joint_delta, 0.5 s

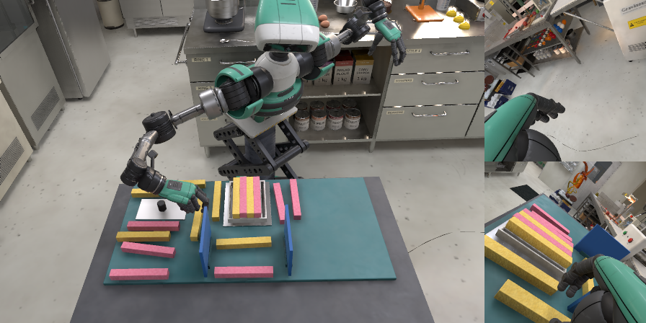R joints 132 119 -97 84 124 -94 -72, 308 -589 70, 17 16 -97, 69 69 24, 36, tips 15 21 124, 24 72 125, 6 72 125, -10 40 66, -22 39 59. L joints 123 95 -55 134 -76 102 -139, 337 312 249, 0 0 -100, -100 0 0, 96, tips 15 12 123, 21 -106 124, 4 -106 125, -13 -107 122, -28 -104 102. Torso joints 162. Base. Camera 1005 -956 933, -58 47 -66, 66 75 -5

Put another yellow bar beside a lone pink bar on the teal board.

R499502494502499506494492t500508499i500496500m500497500r500500499l501500499
